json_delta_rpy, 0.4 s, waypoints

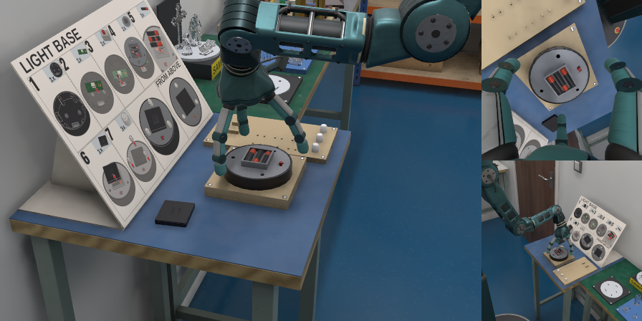R 451 -122 891, -16 4 -99, -22 97 8, 146, tips 0 -81 153, 71 41 153, -70 41 153. Base. Camera 485 824 1424, -1 -86 -51, -100 1 0

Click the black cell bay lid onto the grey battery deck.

{"arm": {"position": {"x": 19.5, "y": 15.5, "z": 4.5}, "rotation": {"roll": 0.5, "pitch": -1.6, "yaw": 5.5}, "grip": 0.77, "thumb": {"thumb_x": 0.0, "thumb_y": 13.6, "thumb_z": -0.1}, "index": {"index_x": -15.8, "index_y": -8.9, "index_z": 0.1}, "middle": {"middle_x": 17.2, "middle_y": -10.2, "middle_z": 0.1}}, "base": {"forward": -0.1, "left": 0.0, "turn_left": 0.0}}
